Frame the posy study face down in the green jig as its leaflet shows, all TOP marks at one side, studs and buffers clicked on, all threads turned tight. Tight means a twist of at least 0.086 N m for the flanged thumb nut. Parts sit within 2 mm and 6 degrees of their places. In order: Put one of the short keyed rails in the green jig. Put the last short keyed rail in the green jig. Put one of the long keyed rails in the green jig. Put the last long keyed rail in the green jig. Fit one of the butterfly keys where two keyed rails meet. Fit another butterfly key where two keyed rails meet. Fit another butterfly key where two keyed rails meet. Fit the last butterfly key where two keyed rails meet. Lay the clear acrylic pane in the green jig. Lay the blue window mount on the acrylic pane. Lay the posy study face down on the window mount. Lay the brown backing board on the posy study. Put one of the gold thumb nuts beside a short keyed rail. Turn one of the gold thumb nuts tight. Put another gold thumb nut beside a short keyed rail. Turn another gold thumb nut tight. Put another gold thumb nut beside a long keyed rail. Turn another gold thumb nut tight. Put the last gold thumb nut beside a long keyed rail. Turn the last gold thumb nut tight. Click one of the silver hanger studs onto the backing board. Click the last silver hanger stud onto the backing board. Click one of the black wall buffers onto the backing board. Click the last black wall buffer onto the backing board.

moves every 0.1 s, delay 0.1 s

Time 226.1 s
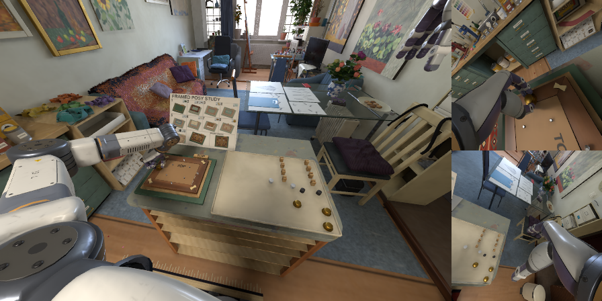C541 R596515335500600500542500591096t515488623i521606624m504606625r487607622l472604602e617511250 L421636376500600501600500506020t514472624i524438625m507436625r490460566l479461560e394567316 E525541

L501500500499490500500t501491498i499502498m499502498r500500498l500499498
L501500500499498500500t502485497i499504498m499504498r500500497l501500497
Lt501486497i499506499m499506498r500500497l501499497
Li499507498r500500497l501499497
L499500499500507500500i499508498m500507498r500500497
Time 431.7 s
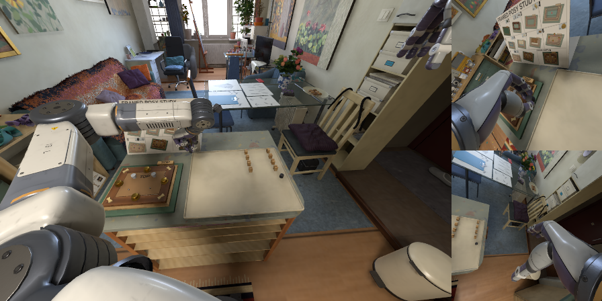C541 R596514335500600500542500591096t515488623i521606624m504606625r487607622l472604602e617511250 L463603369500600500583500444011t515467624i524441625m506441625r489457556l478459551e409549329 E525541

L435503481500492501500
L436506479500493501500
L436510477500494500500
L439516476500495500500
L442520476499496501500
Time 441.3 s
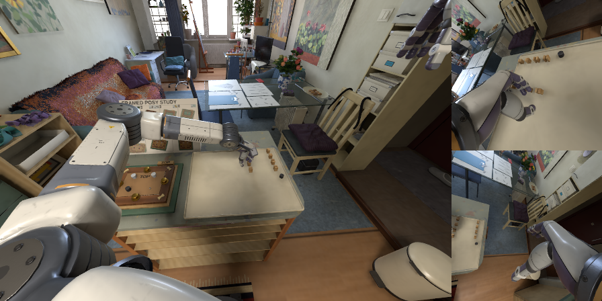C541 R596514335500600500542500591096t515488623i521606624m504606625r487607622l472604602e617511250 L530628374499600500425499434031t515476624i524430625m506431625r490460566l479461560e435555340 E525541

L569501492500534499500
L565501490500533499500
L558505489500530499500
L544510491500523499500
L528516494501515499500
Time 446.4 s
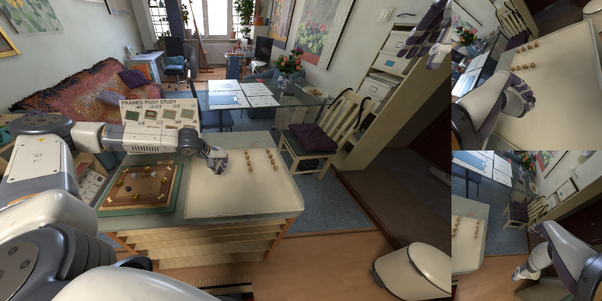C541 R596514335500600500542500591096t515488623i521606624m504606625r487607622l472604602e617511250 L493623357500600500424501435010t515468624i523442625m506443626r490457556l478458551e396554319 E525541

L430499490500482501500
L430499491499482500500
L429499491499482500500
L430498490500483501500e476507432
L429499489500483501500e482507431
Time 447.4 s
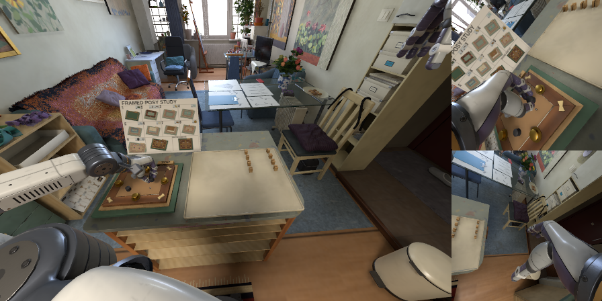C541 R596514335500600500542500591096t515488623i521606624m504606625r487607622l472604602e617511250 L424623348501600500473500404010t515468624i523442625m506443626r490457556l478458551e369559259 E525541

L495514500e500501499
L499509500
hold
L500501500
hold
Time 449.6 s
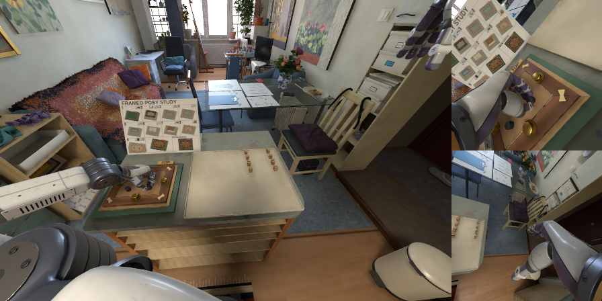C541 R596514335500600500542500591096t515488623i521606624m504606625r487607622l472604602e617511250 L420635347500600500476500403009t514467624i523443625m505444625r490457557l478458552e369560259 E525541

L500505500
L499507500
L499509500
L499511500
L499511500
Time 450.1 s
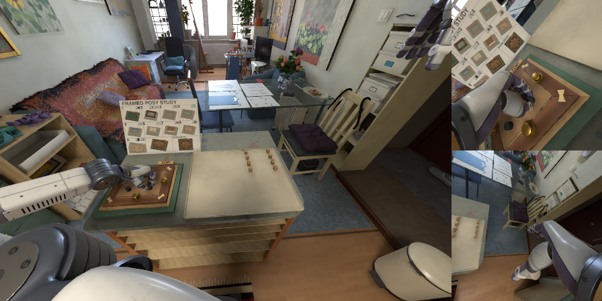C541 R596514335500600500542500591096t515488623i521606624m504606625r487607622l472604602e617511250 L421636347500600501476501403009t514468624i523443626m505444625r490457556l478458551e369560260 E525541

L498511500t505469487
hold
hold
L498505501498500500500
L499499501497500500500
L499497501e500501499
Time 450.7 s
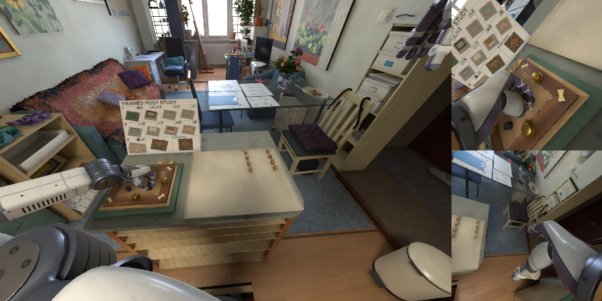C541 R596514335500600500542500591096t515488623i521606624m504606625r487607622l472604602e617511251 L420636347500600501476501403009t514468624i523443626m505444625r490457556l478458551e369560260 E525541

L500495501
hold
hold
hold
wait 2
L500499500
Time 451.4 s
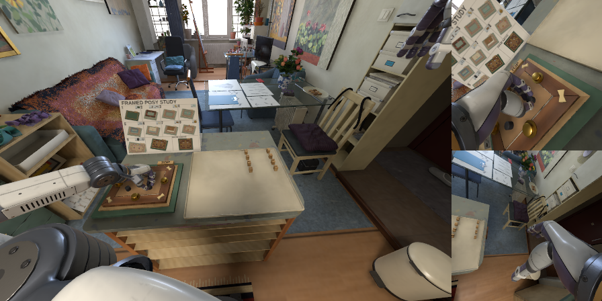C541 R596514335500600500542500591096t515488623i521606624m504606625r487607622l472604602e617511250 L421634347500600499476499403009t514468624i523443626m505445626r490457556l478458551e369560259 E525541

L500500500
hold
hold
L500501500
L500502500
L500503500
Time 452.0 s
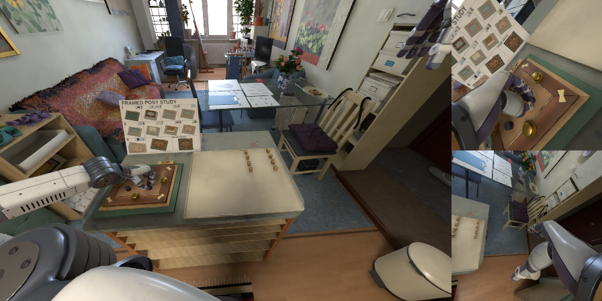C541 R596514335500600500542500591096t515488623i521606624m504606625r487607622l472604602e617511250 L421635347500600499476499403009t514468624i523443626m505445626r490457556l478458551e369560259 E525541

hold
L500503500
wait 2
L501502500
L501501500
L502500500
hold
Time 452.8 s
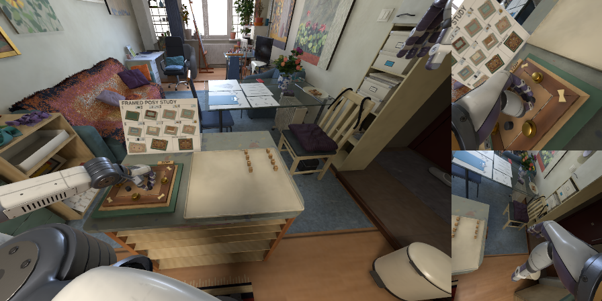C541 R596514335500600500542500591096t515488623i521606624m504606625r487607622l472604602e617511250 L421635347500600499476499403009t514468624i523443626m505445626r490457556l478458551e369560260 E525541

hold
hold
L502500500
L503500500
Lt503469486
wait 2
L502499499
L502499498
L502500497
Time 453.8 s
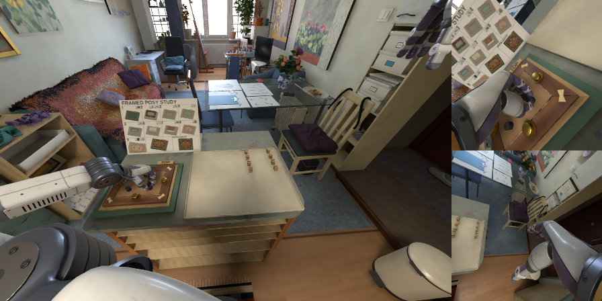C541 R596514335500600500542500591096t515488623i521606624m504606625r487607622l472604602e617511250 L421635347499600499476499403009t514468624i523443626m504445626r490457556l478458551e369560260 E525541

L501500497
hold
hold
L502500496
L502500495
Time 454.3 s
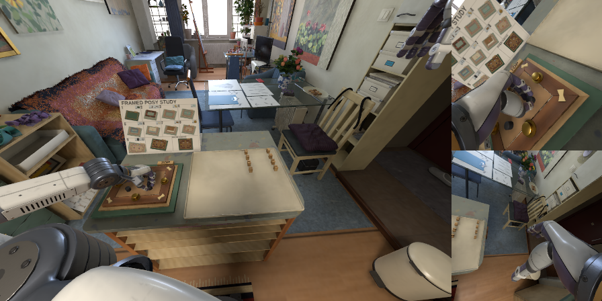C541 R596514335500600500542500591096t515488623i521606624m504606625r487607622l472604602e617511250 L421635346500600499476499403008t514467624i523443626m504444626r490457556l478458551e369560259 E525541

L502501495
hold
hold
L501500499t503471488i497517493m501517491
L501500502
L501500503
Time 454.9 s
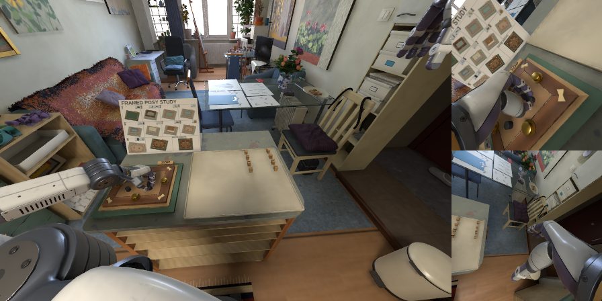C541 R596514335500600500542500591096t515488623i521606624m504606625r487607622l472604602e617511250 L421635346500600500476500403008t514467624i523443626m503445625r490457556l478458551e369560258 E525541

L500499504t503473489i498516493m504509495
Lt503469487i497517493m504510494
hold
hold
hold
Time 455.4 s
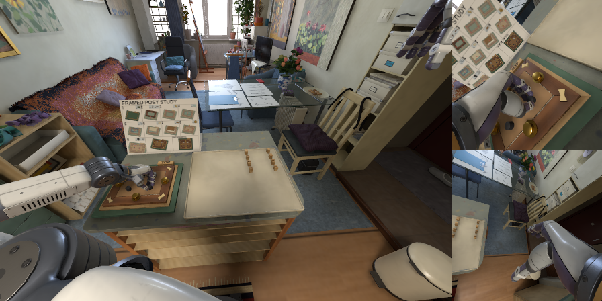C541 R596514335500600500542500591096t515488623i521606624m504606625r487607622l472604602e617511250 L421635347500600499476499403008t516468624i524443626m505447625r490457556l478458551e369560260 E525541

L502500502
hold
L501500502
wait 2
L501500501t499483495i499509497m500506497
L501500500t500499500i500501500m500501500
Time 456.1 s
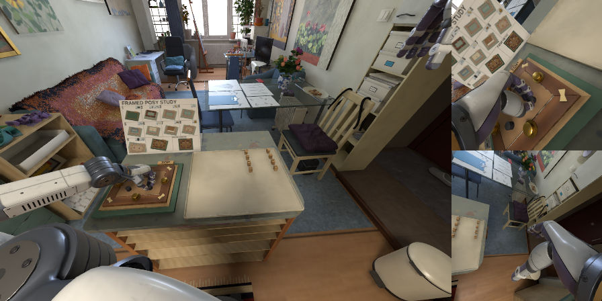C541 R596514335500600500542500591096t515488623i521606624m504606625r487607622l472604602e617511250 L420635347499600499476499403008t516468625i523443626m506447625r490457556l478458551e369560260 E525541

Lt500502500i500498500m500498500
L500500499t500504500i500496500m500496500
L500500499t500508499i501487500m500486500r500501502l500501501
L500499499t500509499i500486499m500483500r500503503l500502504
L500494500t500503500i499492499m501487500r500502506l500501503
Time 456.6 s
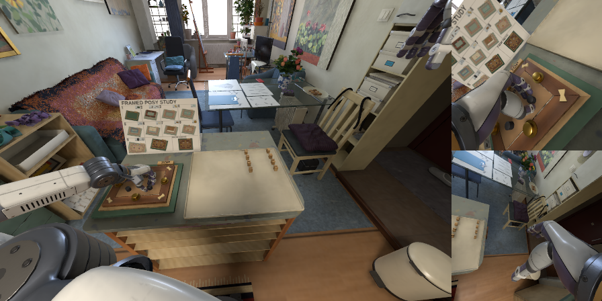C541 R596514335500600500542500591096t515488623i521606624m504606625r487607622l472604602e617511250 L420635347500600499476499403024t516475625i525434626m505438625r490458557l478459552e369560260 E525541

L500486500i499499499m501496500r500501504l501501505
L501474497t500497500e500500489
L503464492t499505500i500495500m500495500r500500502l501501504e500501483
L507457482t499518500i500482500m500482500r500500502l500500502e501500477
L511455471t499525500i500475500m500475500r500500502l500500502e502498471
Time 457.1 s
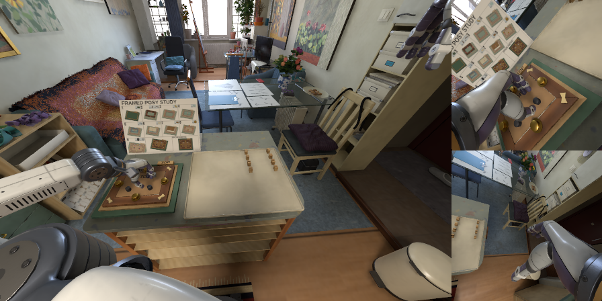C541 R596514335500600500542500591096t515488623i521606624m504606625r487607622l472604602e617511250 L421623345500600499476499403038t515479625i524427625m506427625r490460563l479461558e369559255 E525541

L514454463i500481500r500500502e503498466
L514456461r500500502e505498468
L510470473e504499480
L504488489e502501493
L501498499499500499500
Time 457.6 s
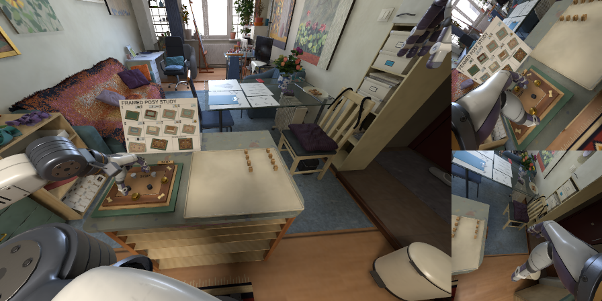C541 R596513335500600500542500591096t515488623i521606624m504606625r487607622l472604602e617511250 L427603330499600500476499403083t514502624i524404625m506404625r490460566l479461560e371558241 E525541

L500501501
hold
L500500500
hold
hold
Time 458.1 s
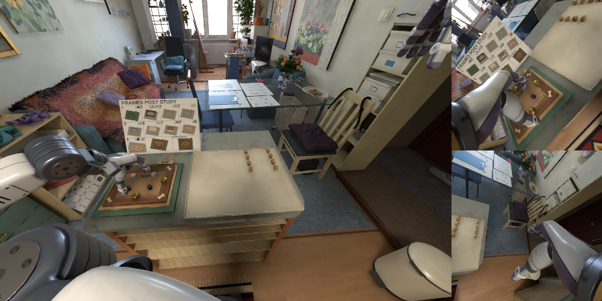C541 R596514335500600500542500591096t515488623i521606624m504606625r487607622l472604602e617511250 L427603329500600499476499403083t514502624i524404625m506404625r490460566l479461560e371559240 E525541

hold
hold
hold
hold
hold
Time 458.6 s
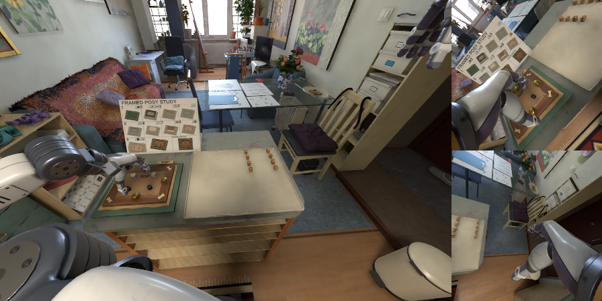C541 R596514335500600500542500591096t515488623i521606624m504606625r487607622l472604602e617511250 L427603329500600499476499403083t514502624i524404625m506404625r490460566l479461560e371559240 E525541

hold
hold
hold
hold
hold
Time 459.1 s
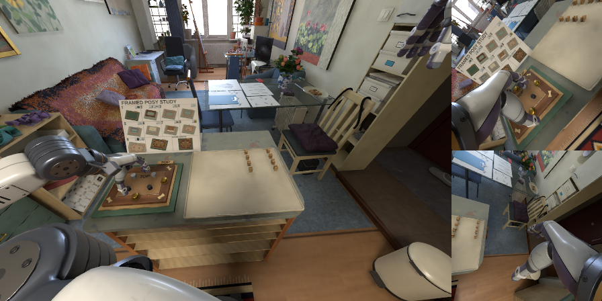C541 R596514335500600500542500591096t515488623i521606624m504606625r487607622l472604602e617511250 L427603329500600499476499403083t514502624i524404625m506404625r490460566l479461560e371559240 E525541

done
